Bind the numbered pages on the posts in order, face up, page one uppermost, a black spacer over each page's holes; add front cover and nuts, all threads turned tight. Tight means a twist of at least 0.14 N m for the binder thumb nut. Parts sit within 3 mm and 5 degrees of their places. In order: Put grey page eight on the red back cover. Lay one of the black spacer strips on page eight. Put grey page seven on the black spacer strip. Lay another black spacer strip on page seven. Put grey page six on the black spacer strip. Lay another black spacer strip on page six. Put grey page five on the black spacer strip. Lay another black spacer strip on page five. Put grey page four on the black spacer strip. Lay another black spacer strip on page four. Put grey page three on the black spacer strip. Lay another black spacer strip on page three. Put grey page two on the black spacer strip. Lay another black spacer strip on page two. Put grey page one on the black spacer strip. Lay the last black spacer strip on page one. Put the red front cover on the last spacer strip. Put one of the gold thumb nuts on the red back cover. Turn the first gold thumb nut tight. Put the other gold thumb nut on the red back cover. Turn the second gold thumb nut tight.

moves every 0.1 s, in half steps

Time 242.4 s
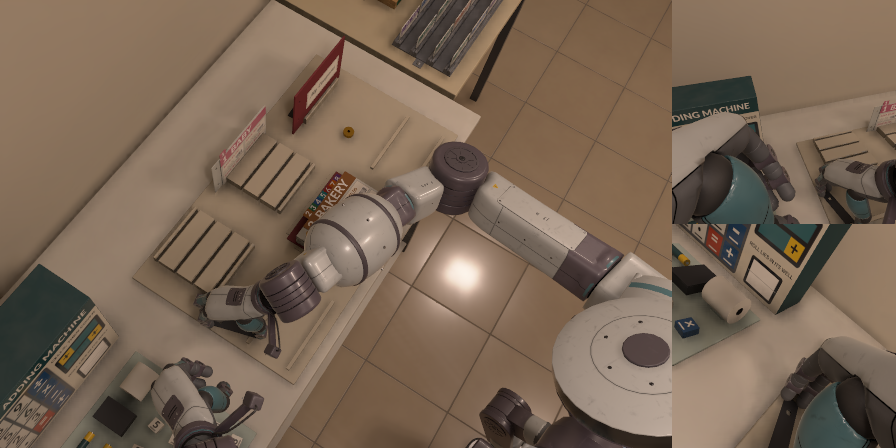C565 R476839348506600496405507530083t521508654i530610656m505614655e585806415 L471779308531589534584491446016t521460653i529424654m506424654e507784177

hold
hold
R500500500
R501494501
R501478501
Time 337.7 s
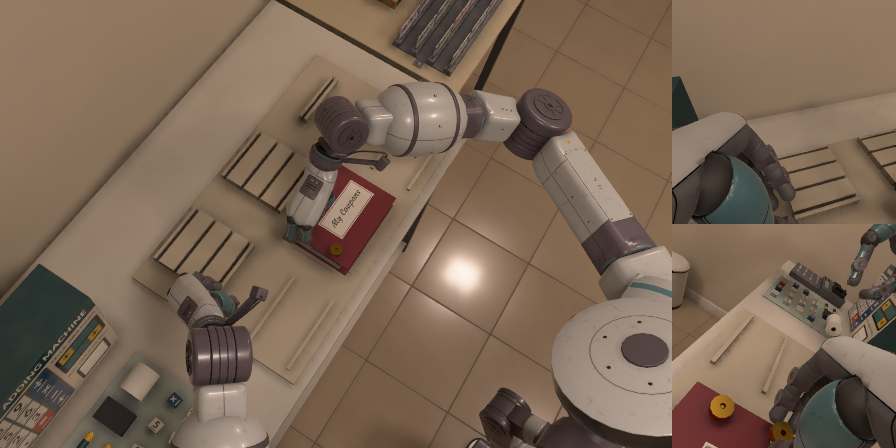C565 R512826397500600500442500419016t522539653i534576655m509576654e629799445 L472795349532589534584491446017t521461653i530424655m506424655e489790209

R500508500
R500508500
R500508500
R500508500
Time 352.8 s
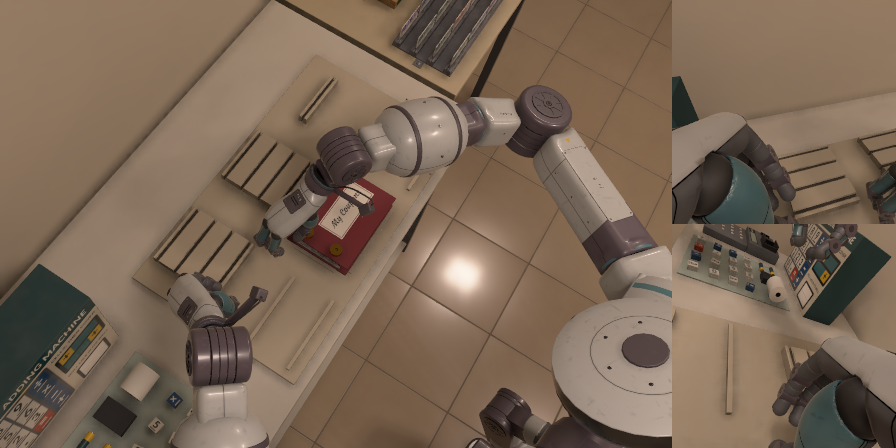C565 R502829391500600500411500455026t521540651i533586655m509586654e628796445 L472795349532589534584491446017t521461653i530424655m506424655e489790209

R500502521t496490501
R505502521t497489502
R511502518t499487502
R513502515t501486503
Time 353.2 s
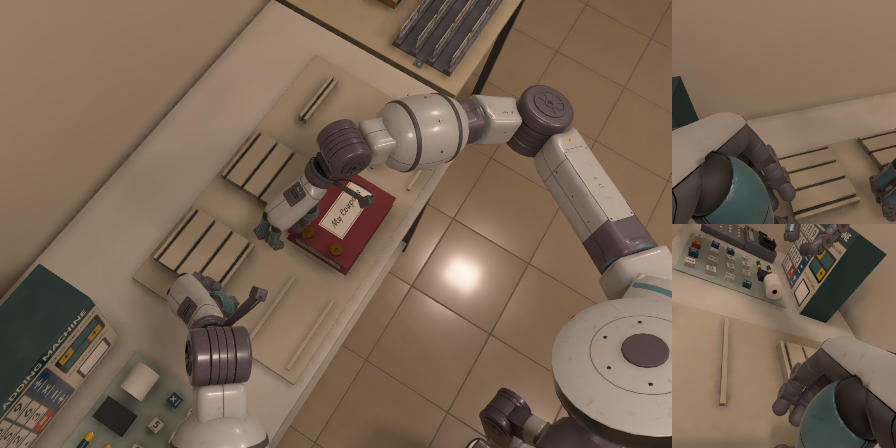C565 R503829395500600500411500455029t516536651i533586655m509586654e629797445 L472795349532589534584491446017t521461653i530424655m506424655e489790209

R518502510t503486502
R519502506t505489502
R518500500t506493501
R518500495t506498501
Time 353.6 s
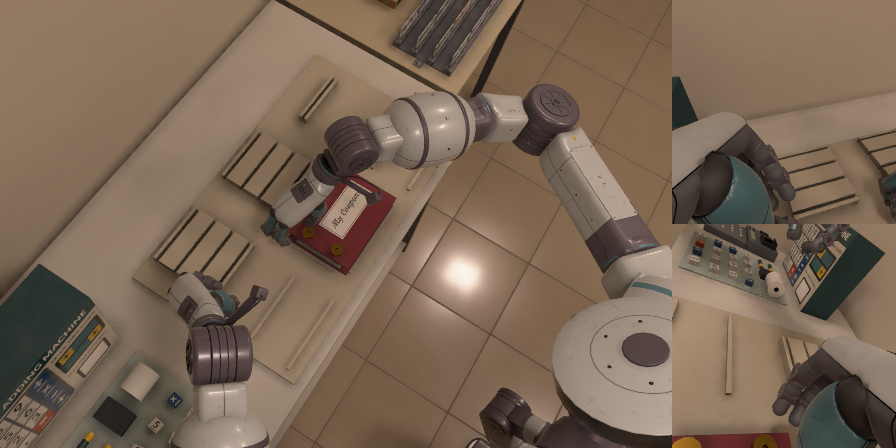C565 R506829397500600500411500455043t519522654i533586655m509586654e633797446 L472795349532589534583491446017t521461653i530424655m506424655e489790209

R517502491t505501500
R514500491t504504500e510494504
R518502500t503505500e519494506
R526500510t502506500
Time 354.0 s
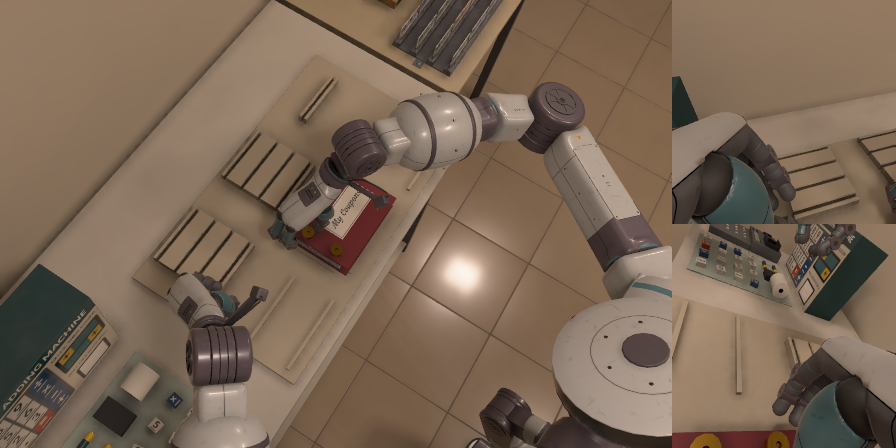C565 R510829395500600501411500455041t523525654i533586655m509586654e636796447 L472795349532589534584491446017t521461653i530424655m506424655e489790209

R520500510t501505500
hold
Rt499502499
hold
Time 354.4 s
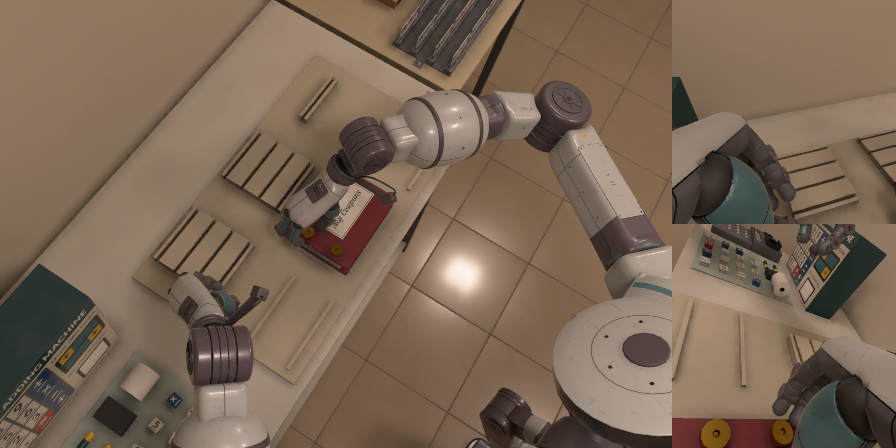C565 R513829396500600500411500455036t524530654i533586655m509586654e638797448 L472795349532589534584491446017t521461653i530424655m506424655e489790209

Rt498501499
Rt498500500
R496500499
R487500494
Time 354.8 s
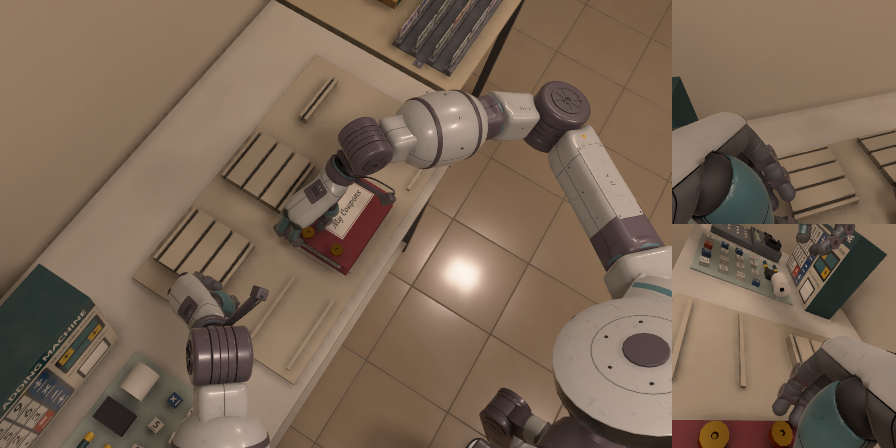C565 R512829396500600500411500455036t521530653i533586655m509586654e638797448 L472795349532589534584491446017t521461653i530424655m506424655e489790209

R485500487
R495500482
R500500479
R499500475
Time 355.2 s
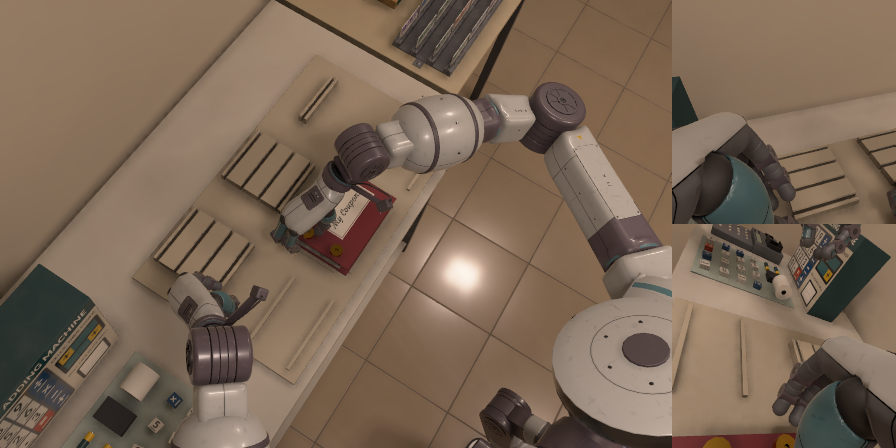C565 R511829392500600500411500455038t521527653i533586655m509586654e635797447 L472795349532589534583491446017t521461653i530424655m506424655e489790209

R490500475t501503500
R483502480
R478502486t501504499
R477500493t500504499
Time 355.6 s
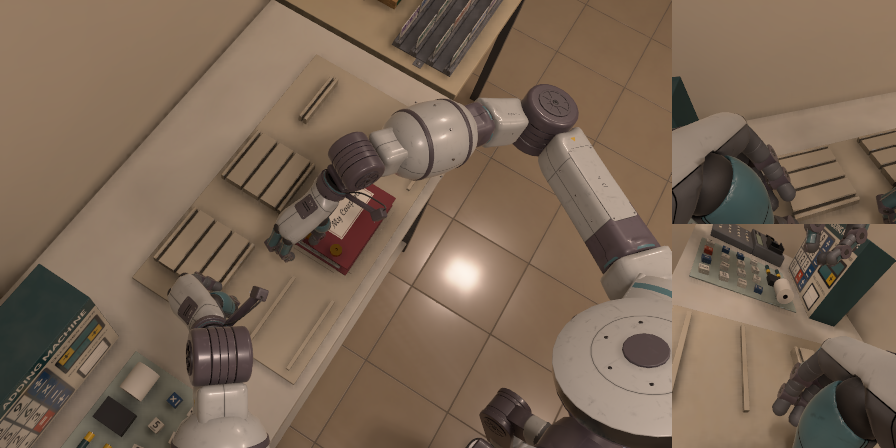C565 R508829388500600500411500455038t523528654i533586655m509586654e631797446 L472795349532589534584491446017t521461653i530424655m506424655e489790209

R476500497e483492495
R475500504t498502500
R478500512t497501500
R481502518t495501500
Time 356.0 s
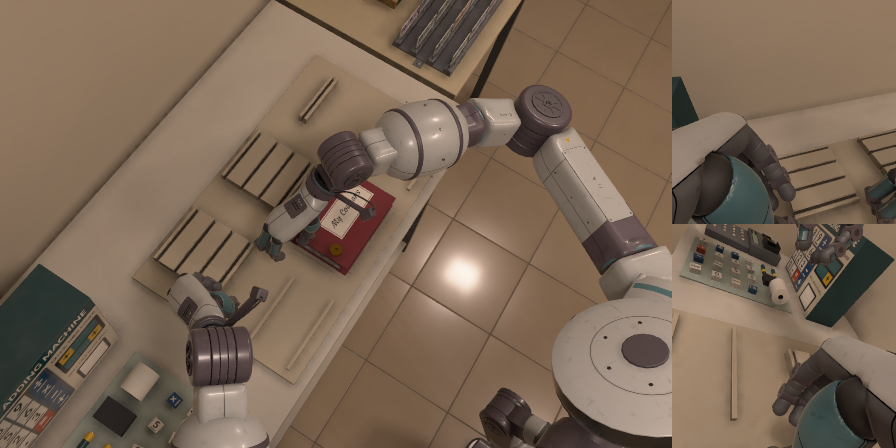C565 R503829389500600500411500455033t525533653i533586655m509586654e627796445 L472795349532589534584491446017t521461653i530424655m506424655e489790209

R486502522t494499500
R491502525
R497502527t496496500
R504502525t497495500
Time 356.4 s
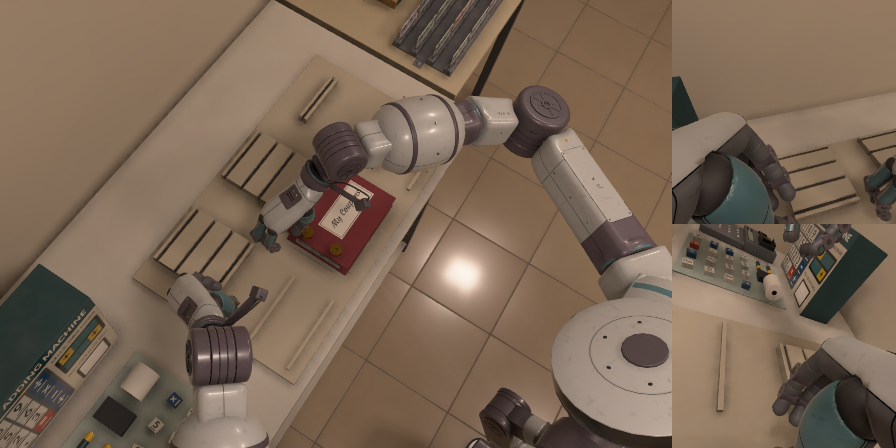C565 R501829394500600500411500455032t519533652i533586655m509586654e627796444 L472795349532589534584491446017t521461653i530424655m506424655e489790209

R511502524t499494501
R517500520t500494501
R519500515t502495501
R522500509
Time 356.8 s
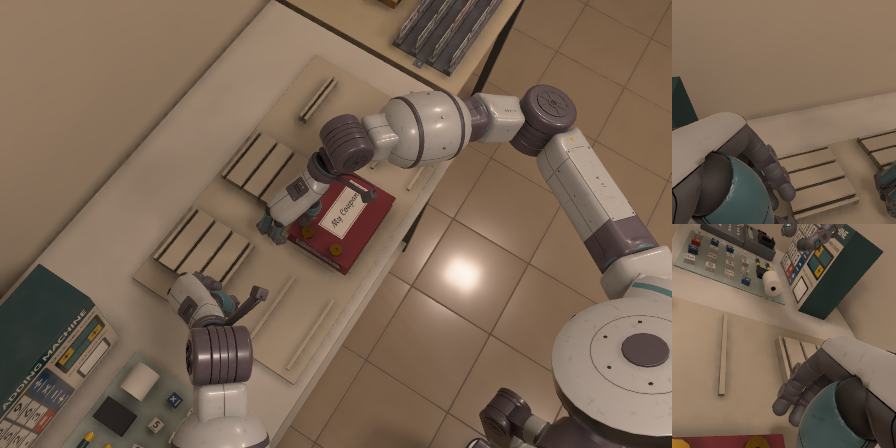C565 R504829398500600500411500455037t519528653i533586655m509586654e631797446 L472795349532589534583491446017t521461653i530424655m506424655e489790209

R524500503t502500500
R524500497t502501500
R521500492t502501500
R519502485t502501500e514494505
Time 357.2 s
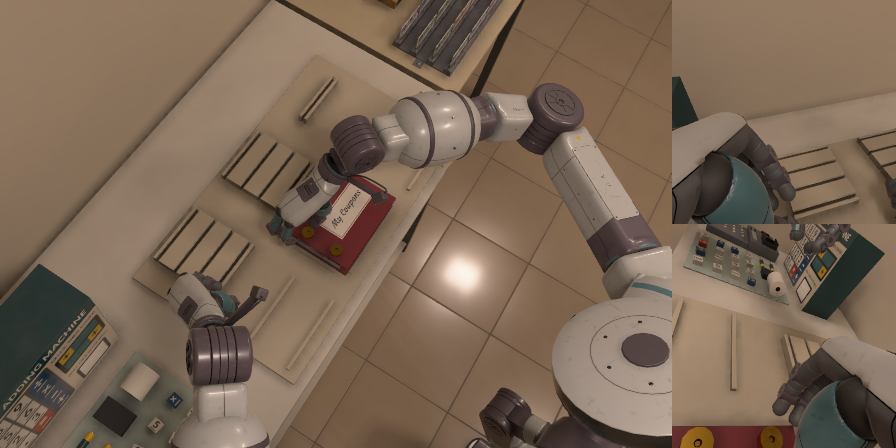C565 R509829397500600500411500455038t521528653i533586655m509586654e635797447 L472795349532589534583491446017t521461653i530424655m506424655e489790209

R518502489t501502500
R520500499
R516500506
hold
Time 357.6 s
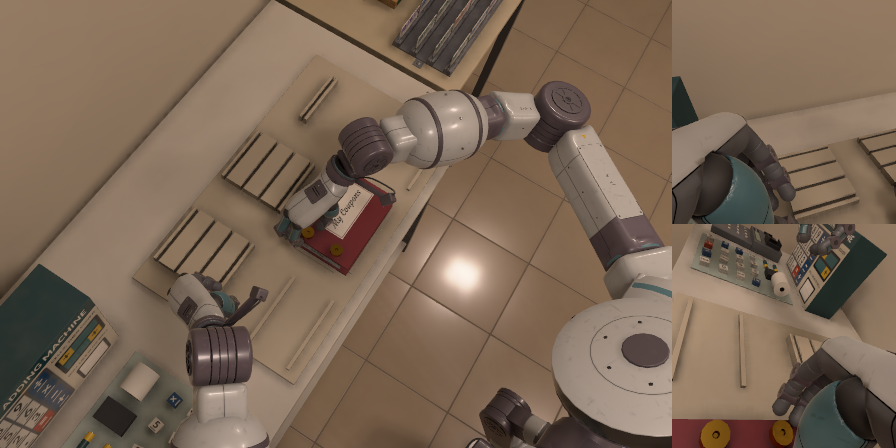C565 R513829396500600500411500455036t521530653i533586655m509586654e638797448 L472795349532589534584491446017t521461653i530424655m506424655e489790209

hold
hold
hold
hold
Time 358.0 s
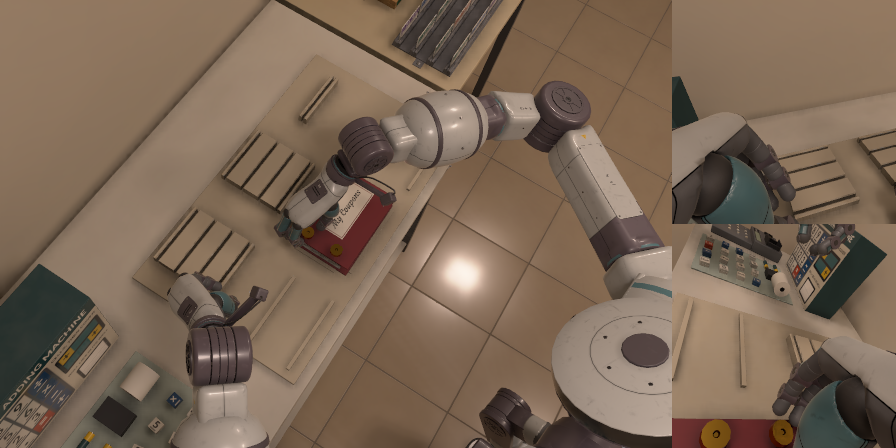C565 R513829396500600500411500455036t521530653i533586655m509586654e638797448 L472795349532589534584491446017t521461653i530424655m506424655e489790209

R500500500500476500500t500504500i500495500m500497500
R500500500500454500500t500507500i500492500m500493500
R497502500500444500500t500510500m500491500
R497500500499448499500t500504500i500494500m500495500e465510488
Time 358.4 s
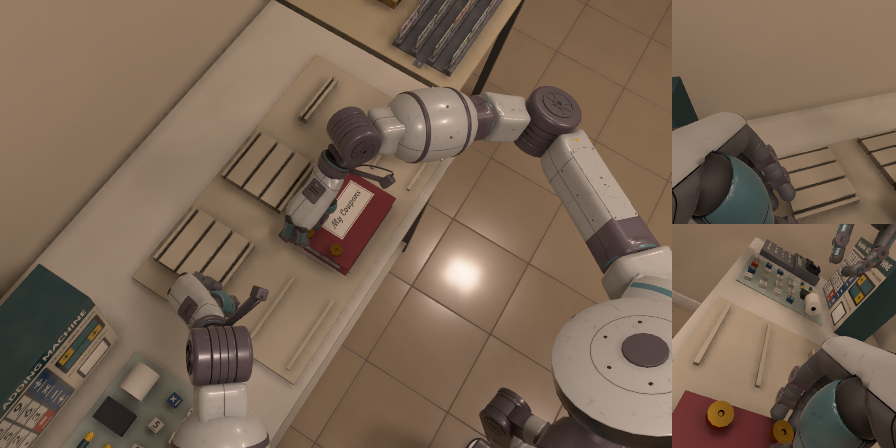C565 R512829396500600501429500429021t522538653i533579655m509578654e634799447 L472795349532589534584491446017t521461653i530424655m506424655e489790209

R499500499499466499500t500504500i500495500m500495500
R500500500t500504498i500497499m500498499
Rt501515495i499493497m499494497
Rt502522492i498490496m499491496
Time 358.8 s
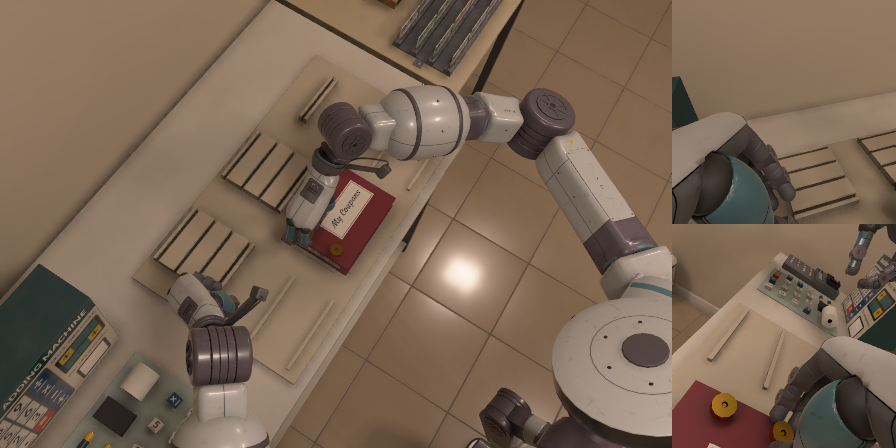C565 R512829396500600500437500422016t522540653i534576654m509576654e631800446 L472795349532589534584491446017t521461653i530424655m506424655e489790209

hold
Rt501517495i499491497m500493497
hold
R500500500
hold
R500502500
R500504500
R500506500500504500500
R501508499500526500500
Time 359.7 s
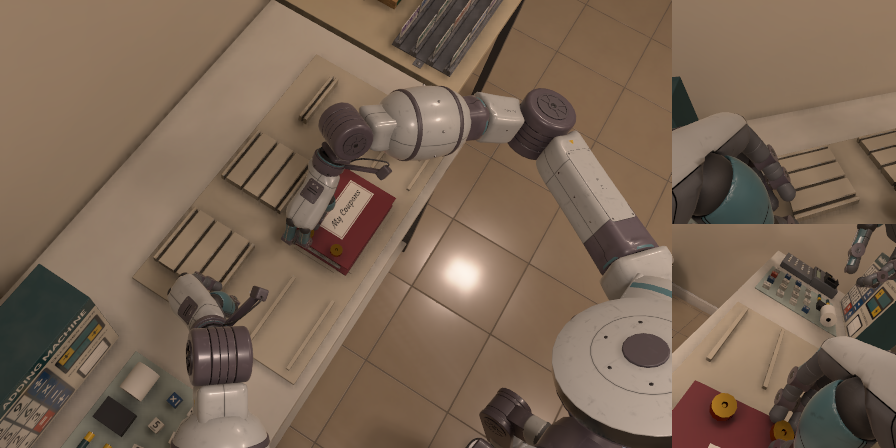C565 R512829396500600500434500425016t521540652i534576654m509576654e631800446 L472795349532589534584491446017t521461653i530424655m506424655e489790209

R501510499500550500500t502519494i498491497m499492497
R501510499500562500500t504522493i498490497m499490496e539484514
R500510500500564500500t505523493i498489497m499489496e535478512
R500510500500564500500e529480510
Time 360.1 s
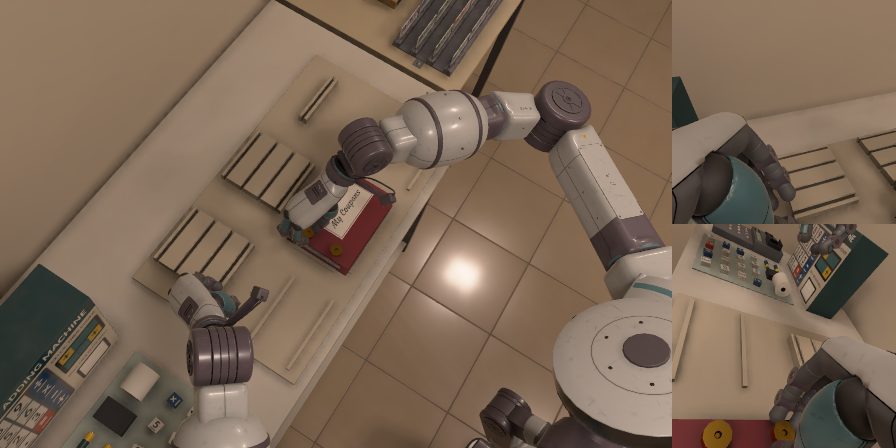C565 R513829396500600500408500460015t520541652i534575654m508577654e638796448 L472795349532589534584491446017t521461653i530424655m506424655e489790209

R500510500500564500500e519484506
R500510500500566500500e506486503
R500510500501564501500t506521493i498491497m500490496e497488500
R500510500501556501500t508519494i498492497m500491496
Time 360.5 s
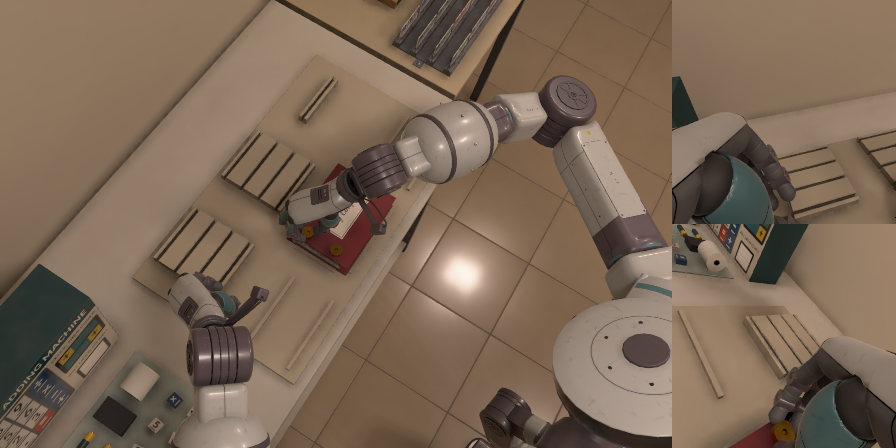C565 R513829396500600500400500505014t517541652i534575654m508577654e639793449 L472795349532589534584491446017t521461653i530424655m506424655e489790209

R500510500501548499500t509518494
R500510500501544499500t509517495
R499510499503544500500t510517495
R500510500501544499500
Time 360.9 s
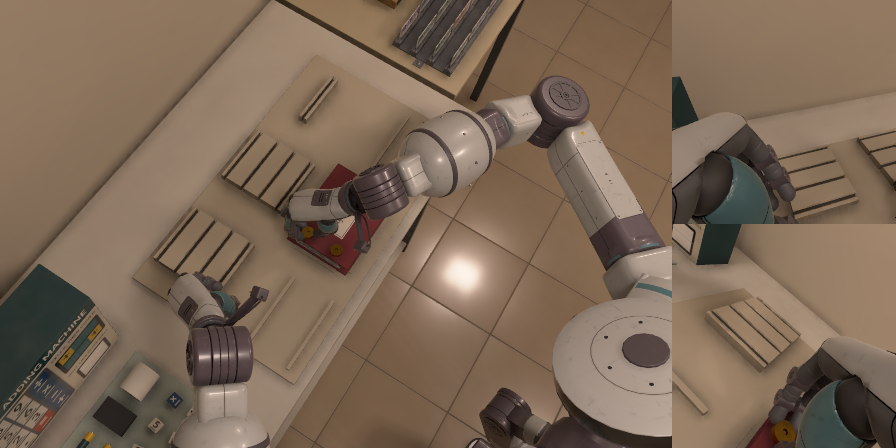C565 R513829395500600500405500532014t516541652i535575654m509577654e635791447 L472795349532589534584491446017t521461653i530424655m506424655e489790209

R499510501500544500500e473492491
R499510501501544499500e468490490
R500510503503544500500t509519494m500489496e467494489
R500510503503544500500e460498485
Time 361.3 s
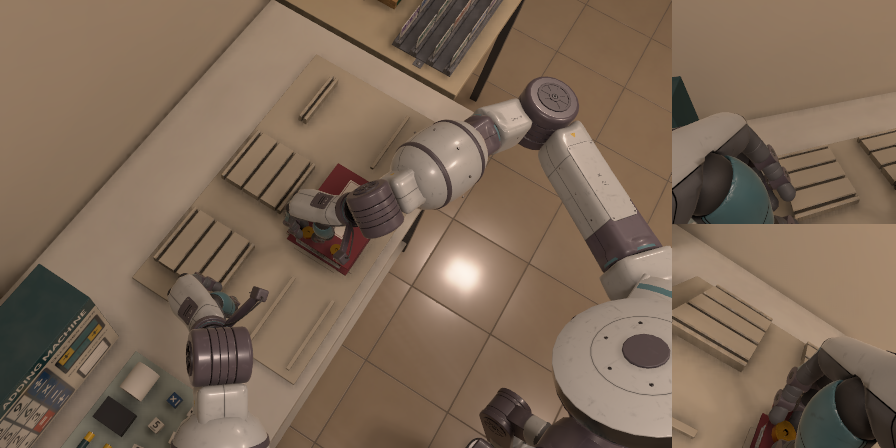C565 R512829395499600500422500562015t519541652i534575654m509578654e628789445 L472795349532589534584491446017t521461653i530424655m506424655e489790209

R501510501501540499500m499488495e464498486
R500510500501526499500t510520494i497490497e473500489
Re488500495
hold
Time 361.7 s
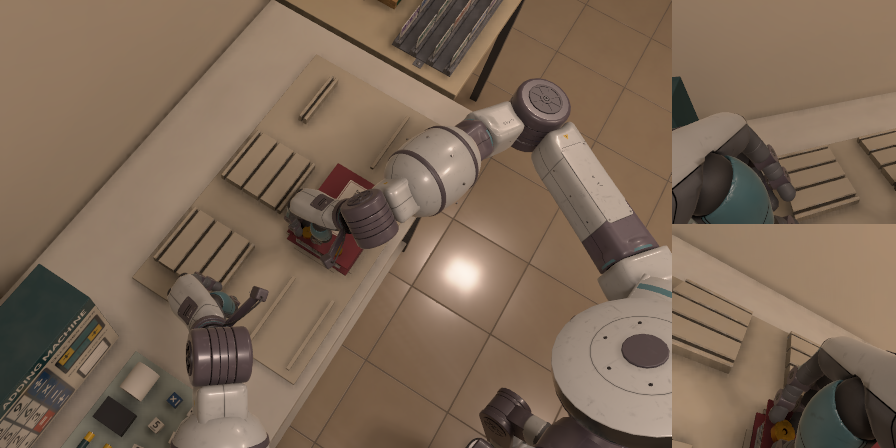C565 R513829395500600500431500573015t519541652i534575654m508577654e624789444 L472795349532589534584491446017t521461653i530424655m506424655e489790209

hold
R499510501500518500500t511519494m500490496
R499510501500534500500
R500510500501540499500e464496483
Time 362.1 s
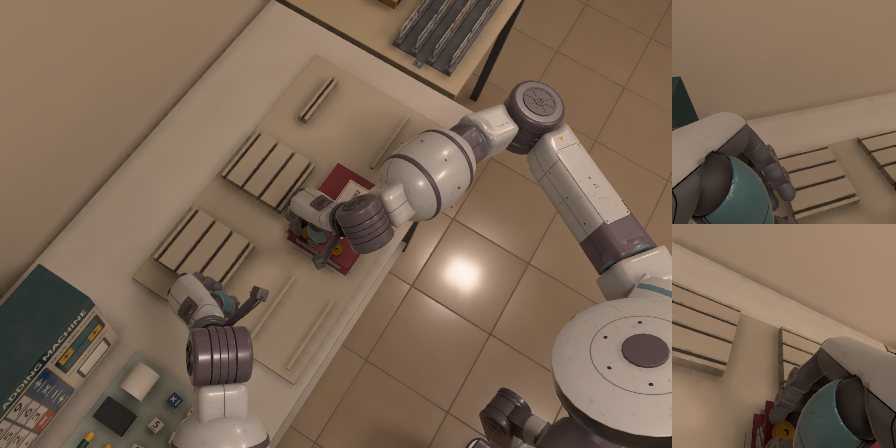C565 R512829395499600500443500582014t524541652i534574654m509578654e621789442 L472795349532589534584491446017t521461653i530424655m506424655e489790209

R501510501501538499500e468482485
R503510503501524499500t502518494m500487495e480484490
Rt497517495m500486495e493494496
hold
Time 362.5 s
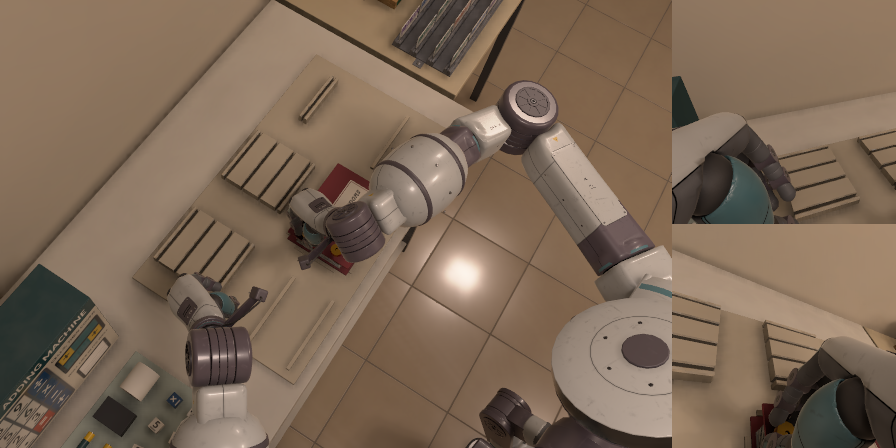C565 R512829395499600500454499589011t529543652i533572653m509578654e616786440 L472795349532589534584491446017t521461653i530424655m506424655e489790209

Rm499488496
Rt497512496i499495499m499491497
R506506503500496500500t499504499i500498500m500497499
R506504503500488500500t501500500i500501500m501500500
R506502503499484499500t501499500
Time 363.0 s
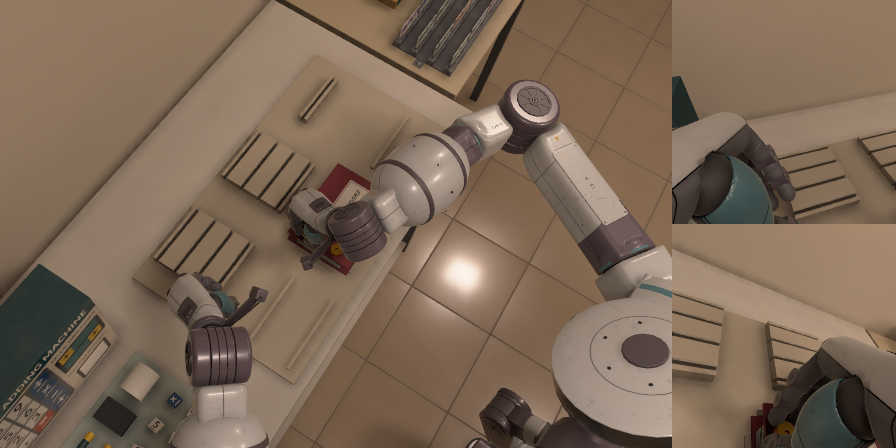C565 R512829395499600501450499587013t529543653i534573654m509579654e617786440 L472795349532589534583491446017t521461653i530424655m506424655e489790209

R504498504499486499500m500500499
R503496503500490500500t499499500i499500500m500501500
R501494501500494500500t499497500i499501499m500503500
Rt496492500i499508499m500507500
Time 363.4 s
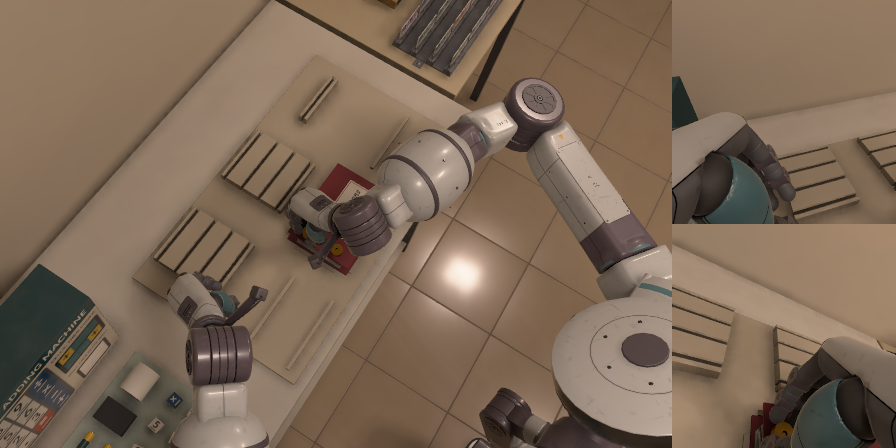C565 R512829395500600500444500583017t530541653i534576654m509580654e619786442 L472795349532589534583491446017t521461653i530424655m506424655e489790209

Rt493488500i500511500m500507500
R503500500t494492500m500504500
Ri500504501
R500500500t498499500m500499500
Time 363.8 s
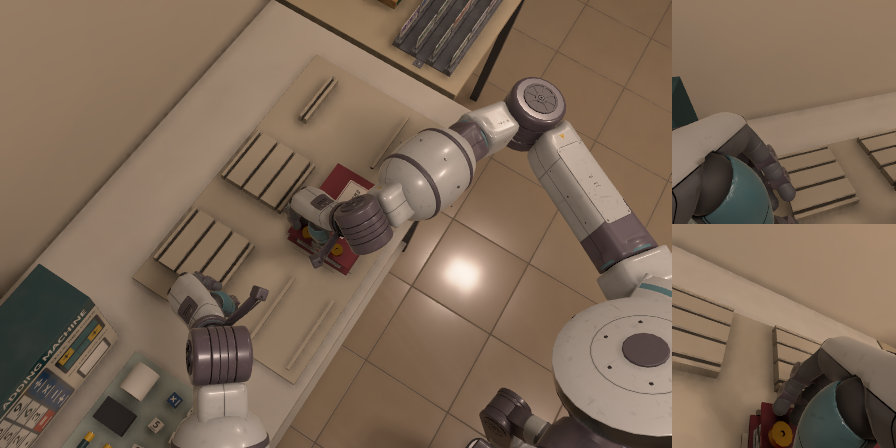C565 R513828395500600500443500582036t523530653i533587654m509587654e620786442 L472795349532589534584491446017t521461653i530424655m506424655e489790209

hold
R500500500500494500500t499502500i500499500
R500502500500466500500t499505500i500496500m500496500e530502514
R499502501500434500500t500509500i500492500m500493500
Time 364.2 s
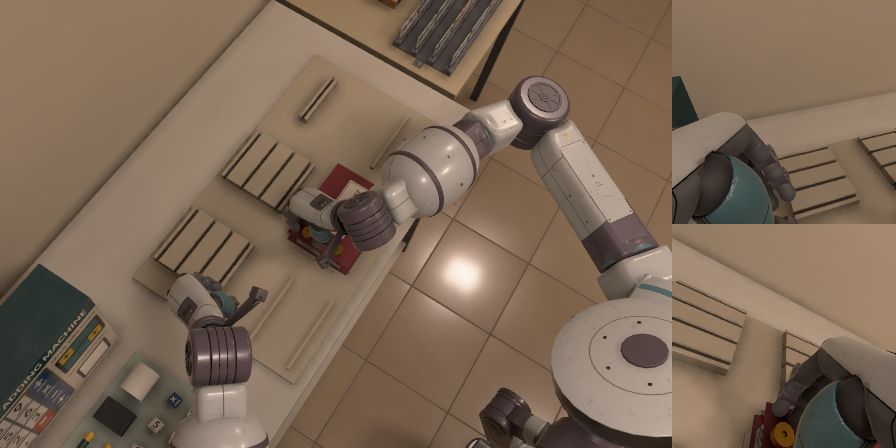C565 R512828395500600501430500572031t521533653i533584655m509584654e622786443 L472795349532589534584491446017t521461653i530424655m506424655e489790209

R502500504499420501500t500510500i500490500m500490500e572510528
R502500504497416500500t500501500i500499500m500499500
R501500501497416500500t501510497i500496498m499496498
R499502501497416503500t502520493i499492497m499492496e553518516
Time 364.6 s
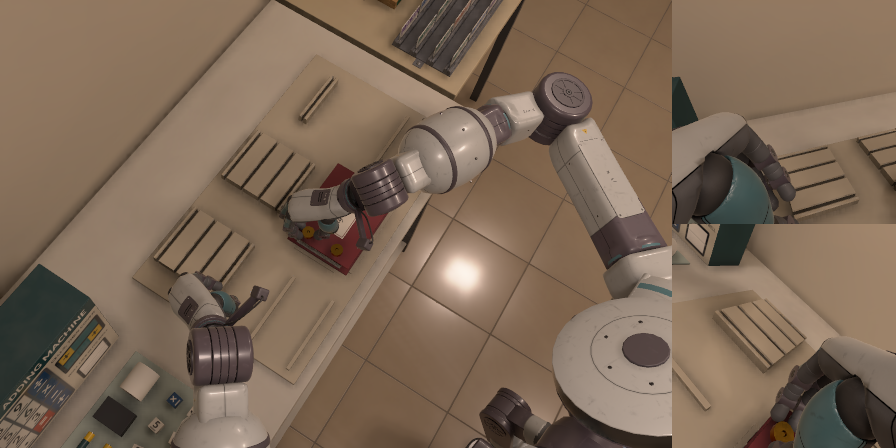C565 R513829395501600501402501518018t522540652i533577654m509578654e635789448 L472795349532589534584491446017t521461653i530424655m506424655e489790209

R497502503497418503500t502527490i498487496m499487495
R499500504496420502500i498491497
R497502503497420500500t498525490i499489496m500488495
R497504503497420500500t497523491
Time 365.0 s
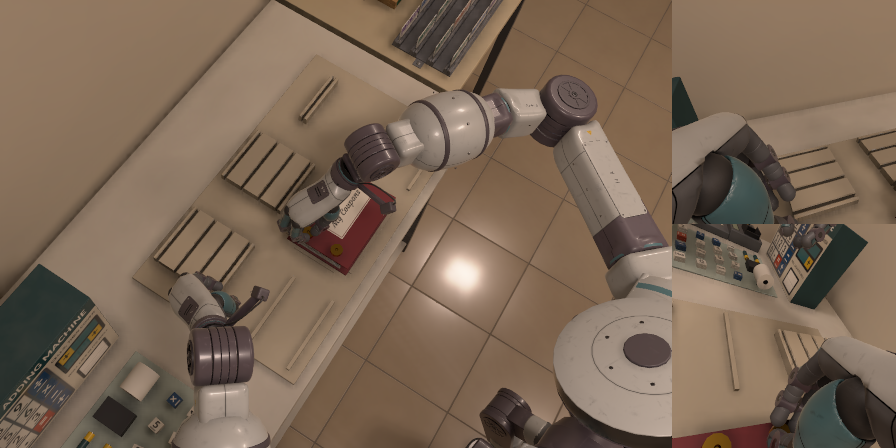C565 R513828396500600501406501467005t526548650i533572652m508577653e639792449 L472795349532589534584491446017t521461653i530424655m506424655e489790209

R496510502497418500500t498518493i499492498m500488495
R497512503497418500500e457526485
R499514501499442499500
Rt496516494i499495498m500491496
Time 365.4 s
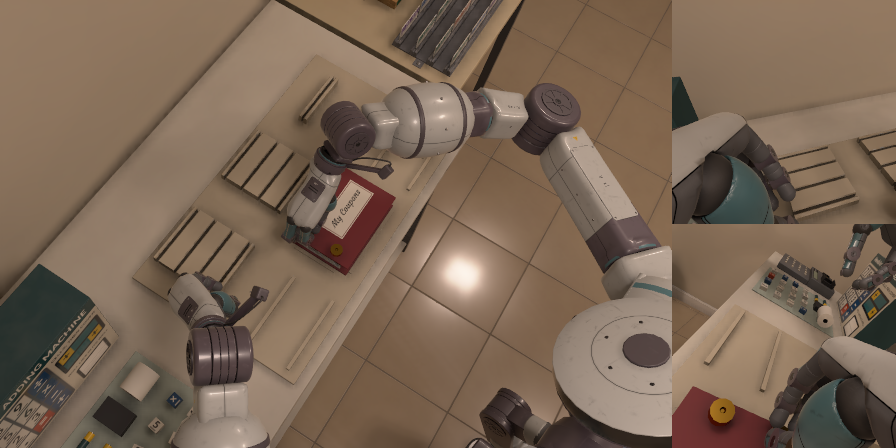C565 R513827396500600500435500424004t529548650i533570652m508575653e632796446 L472795349532589534584491446017t521461653i530424655m506424655e489790209

R497516500500494500500t496513495i499497499m500492497
R499518501t495511496i500498499m500493497
Rt495510497m500494498
R497520500t495509497i500499500m500495497
R497522500t495508497
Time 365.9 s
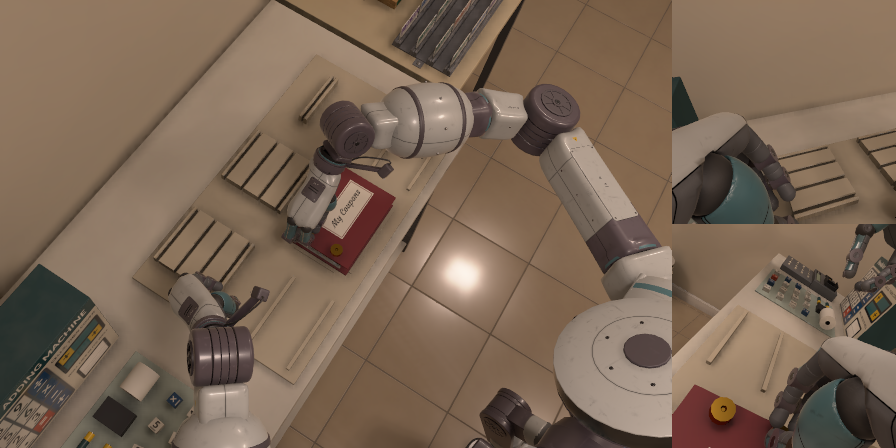C565 R513827396499600500436500423004t528548650i533570652m508575653e632797446 L473794349532589534584491446017t521461653i530424655m506424655e489790209

R499524501500502497500m501495498
R497526500499516499500
R497526500500530500500t495509497m500494498
R499526501500538500500t496510497i499499500
